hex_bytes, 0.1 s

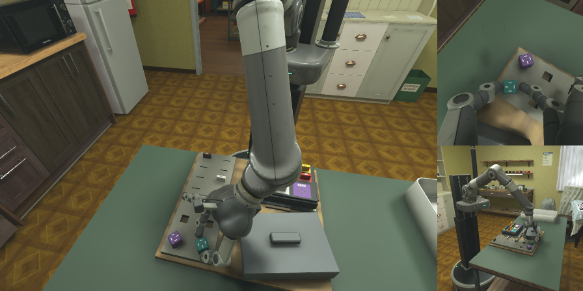R -43 522 225, -52 84 -17, -28 2 96, 36, tips 0 -30 175, 30 125 157, 0 29 178, -30 124 157. Base. Camera 580, -1 68 74, 100 1 0

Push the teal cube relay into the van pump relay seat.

800800800800800800C4B80081A8078008008008007D9800800800800800800800
